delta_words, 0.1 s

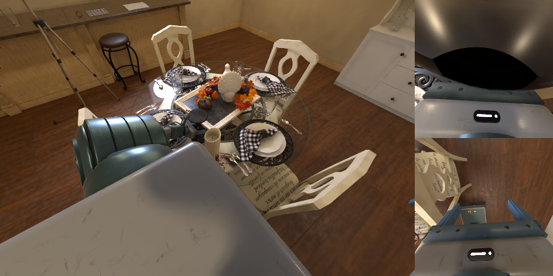R 689 535 109, 0 100 0, 57 0 -82, 110. L -44 769 677, 68 50 54, 62 0 -79, 59. Camera 1618, 0 79 61, 100 0 0

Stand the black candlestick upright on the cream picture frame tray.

R near 1 tipaway 0 L right 6 up 39 away 11 ccw 2 close 10
